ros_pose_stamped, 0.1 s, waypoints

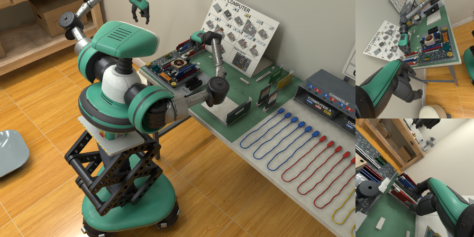R 634 118 903, 26 26 -93, -1 96 27, 16, tips 15 32 125, 24 62 126, 6 62 125, -10 40 66, -22 39 59. L 457 366 1024, 0 0 -100, -49 87 0, 28, tips 15 -17 124, 15 -77 126, 7 -43 74, -10 -40 66, -21 -39 59. Base. Camera -412 -952 1964, 43 51 -74, 76 -65 -1
right_pose: {position: {x: 0.6337, y: 0.1179, z: 0.9027}, orientation: {x: 0.013, y: 0.982, z: 0.135, w: 0.130}}
right_gripper: {position: 0.0155}
right_thumb: {thumb_x: 0.0146, thumb_y: 0.0319, thumb_z: 0.1248}
right_index: {index_x: 0.0241, index_y: 0.0624, index_z: 0.1256}
right_middle: {middle_x: 0.0064, middle_y: 0.0624, middle_z: 0.1252}
right_ring: {ring_x: -0.0099, ring_y: 0.0401, ring_z: 0.0657}
right_little: {little_x: -0.0216, little_y: 0.0389, little_z: 0.0593}
left_pose: {position: {x: 0.4571, y: 0.3665, z: 1.0237}, orientation: {x: 0.254, y: -0.967, z: 0.001, w: 0.003}}
left_gripper: {position: 0.0283}
left_thumb: {thumb_x: 0.0149, thumb_y: -0.0168, thumb_z: 0.1240}
left_index: {index_x: 0.0154, index_y: -0.0768, index_z: 0.1256}
left_middle: {middle_x: 0.0067, middle_y: -0.0435, middle_z: 0.0742}
left_ring: {ring_x: -0.0100, ring_y: -0.0403, ring_z: 0.0658}
left_little: {little_x: -0.0211, little_y: -0.0389, little_z: 0.0594}
base: {forward: 0.0000, left: 0.0000, turn_left: 0.000}

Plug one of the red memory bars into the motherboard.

right_pose: {position: {x: 0.6335, y: 0.1180, z: 0.8917}, orientation: {x: 0.018, y: 0.983, z: 0.132, w: 0.127}}
right_gripper: {position: 0.0161}
right_thumb: {thumb_x: 0.0145, thumb_y: 0.0318, thumb_z: 0.1248}
right_index: {index_x: 0.0240, index_y: 0.0625, index_z: 0.1256}
right_middle: {middle_x: 0.0064, middle_y: 0.0625, middle_z: 0.1257}
right_ring: {ring_x: -0.0099, ring_y: 0.0400, ring_z: 0.0656}
right_little: {little_x: -0.0217, little_y: 0.0399, little_z: 0.0580}
left_pose: {position: {x: 0.4572, y: 0.3665, z: 1.0236}, orientation: {x: 0.251, y: -0.968, z: 0.000, w: 0.002}}
left_gripper: {position: 0.0289}
left_thumb: {thumb_x: 0.0150, thumb_y: -0.0163, thumb_z: 0.1240}
left_index: {index_x: 0.0154, index_y: -0.0773, index_z: 0.1256}
left_middle: {middle_x: 0.0067, middle_y: -0.0435, middle_z: 0.0743}
left_ring: {ring_x: -0.0100, ring_y: -0.0402, ring_z: 0.0655}
left_little: {little_x: -0.0216, little_y: -0.0389, little_z: 0.0590}
base: {forward: -0.0002, left: 0.0004, turn_left: 0.000}
